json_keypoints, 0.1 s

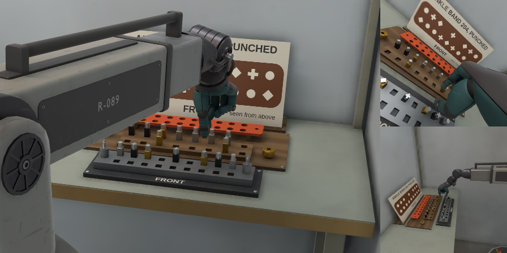R 728 116 89, 2 0 -100, 94 34 2, 9, tips 15 28 122, 15 68 123, 6 36 86, -9 31 78, -18 33 70. Base. Camera -280 -465 604, 78 48 -41, 53 -84 3
{"arm": {"points": [725.9, 115.3, 208.9, 714.4, 110.9, 88.6, 741.6, 120.8, 89.1], "thumb": [14.9, 28.0, 121.7], "index": [15.0, 67.7, 122.9], "middle": [5.8, 36.0, 86.4], "ring": [-8.8, 31.2, 78.5], "little": [-18.2, 32.5, 69.8]}, "base": [0.0, 0.0, 0.000]}

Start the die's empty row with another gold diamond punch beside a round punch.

{"arm": {"points": [731.5, 163.7, 208.9, 719.1, 158.9, 88.8, 745.9, 169.2, 89.0], "thumb": [14.8, 27.6, 121.8], "index": [15.1, 68.4, 122.8], "middle": [6.3, 35.4, 86.0], "ring": [-8.9, 31.2, 77.7], "little": [-18.1, 32.5, 70.4]}}
